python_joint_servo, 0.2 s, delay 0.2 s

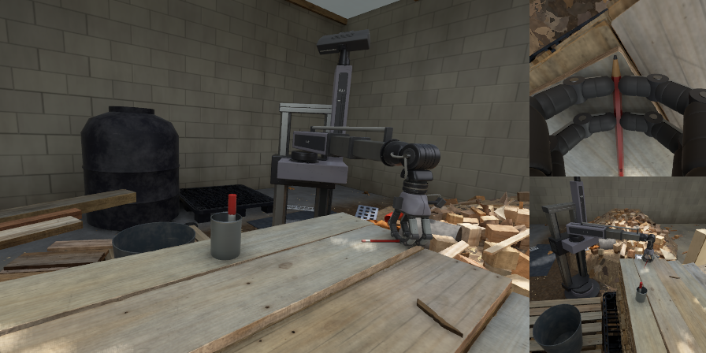R joints -24 131 142 0 -90 10, 737 311 674, 0 0 -100, 97 26 0, 2, tips 18 -10 129, 18 8 129, -18 9 129, -18 -9 129. Torso joints 590. Camera 1498 17 974, -97 -15 -18, -16 99 5
arm.servo_j([-0.424, 0.131, 0.142, 0.001, -1.567, 0.166])
arm.gripper.move(0.002)
arm.move_thumb(0.018, -0.010, 0.129)
arm.move_index(0.018, 0.008, 0.129)
arm.move_middle(-0.018, 0.009, 0.129)
arm.move_ring(-0.018, -0.009, 0.129)
torso.move(0.590)

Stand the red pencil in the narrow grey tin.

arm.servo_j([-0.424, 0.131, 0.142, 0.002, -1.566, 0.165])
arm.gripper.move(0.000)
arm.move_thumb(0.018, -0.009, 0.129)
arm.move_index(0.018, 0.005, 0.128)
arm.move_middle(-0.018, 0.006, 0.128)
arm.move_ring(-0.018, -0.005, 0.128)
torso.move(0.622)
